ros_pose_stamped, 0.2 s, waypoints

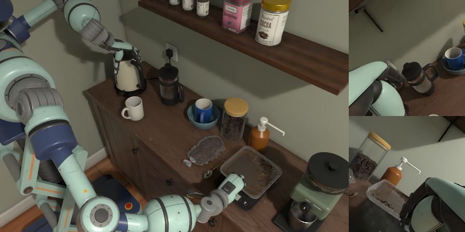R 466 -649 61, 55 2 -84, 84 0 55, 0, tips 15 42 123, 23 55 125, 6 55 124, -10 43 56. L 449 -66 315, 0 0 -100, -100 0 0, 96, tips 15 12 123, 21 -106 124, 4 -106 125, -13 -107 122. Camera -35 -908 950, 46 54 -70, 73 -68 -4
right_pose: {position: {x: 0.4661, y: -0.6493, z: 0.0612}, orientation: {x: 0.678, y: 0.678, z: 0.207, w: 0.196}}
right_gripper: {position: 0.0000}
right_thumb: {thumb_x: 0.0155, thumb_y: 0.0420, thumb_z: 0.1226}
right_index: {index_x: 0.0226, index_y: 0.0546, index_z: 0.1253}
right_middle: {middle_x: 0.0065, middle_y: 0.0547, middle_z: 0.1240}
right_ring: {ring_x: -0.0100, ring_y: 0.0432, ring_z: 0.0559}
left_pose: {position: {x: 0.4490, y: -0.0662, z: 0.3150}, orientation: {x: -0.707, y: 0.707, z: 0.000, w: 0.000}}
left_gripper: {position: 0.0960}
left_thumb: {thumb_x: 0.0150, thumb_y: 0.0120, thumb_z: 0.1231}
left_index: {index_x: 0.0211, index_y: -0.1056, index_z: 0.1242}
left_middle: {middle_x: 0.0040, middle_y: -0.1062, middle_z: 0.1253}
left_ring: {ring_x: -0.0126, ring_y: -0.1069, ring_z: 0.1215}

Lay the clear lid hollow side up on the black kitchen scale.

right_pose: {position: {x: 0.4702, y: -0.6554, z: 0.0591}, orientation: {x: 0.679, y: 0.676, z: 0.205, w: 0.197}}
right_thumb: {thumb_x: 0.0176, thumb_y: 0.0613, thumb_z: 0.1140}
right_index: {index_x: 0.0208, index_y: 0.0434, index_z: 0.1208}
right_middle: {middle_x: 0.0052, middle_y: 0.0456, middle_z: 0.1196}
right_ring: {ring_x: -0.0100, ring_y: 0.0423, ring_z: 0.0567}
left_pose: {position: {x: 0.4482, y: -0.0663, z: 0.3151}, orientation: {x: -0.708, y: 0.706, z: 0.000, w: 0.001}}
